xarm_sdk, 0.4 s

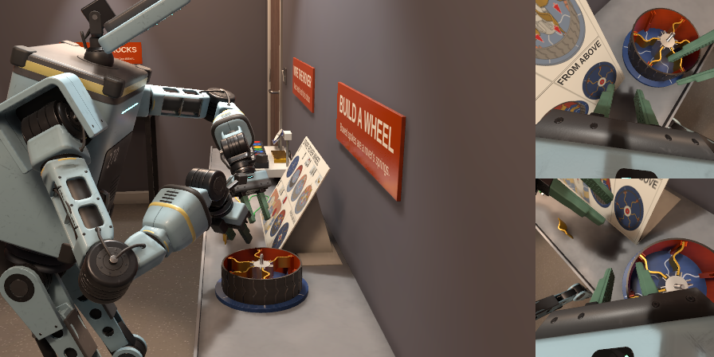R 416 -89 109, 32 52 -79, 86 -51 1, 39. L 463 26 120, 32 -52 -79, -86 -52 -1, 35. Camera 496 -1443 630, -1 96 -27, 100 1 0
right.set_servo_cartesian([416.2, -88.8, 108.9, 179.0, -37.5, 60.1])
right.set_gripper_position(300)
left.set_servo_cartesian([462.7, 25.8, 120.2, -179.3, -37.5, -59.3])
left.set_gripper_position(274)

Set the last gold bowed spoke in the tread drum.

right.set_servo_cartesian([394.9, 6.9, 90.5, 179.2, -34.8, 67.9])
left.set_servo_cartesian([453.4, 124.8, 115.6, -179.4, -37.6, -48.4])
left.set_gripper_position(305)
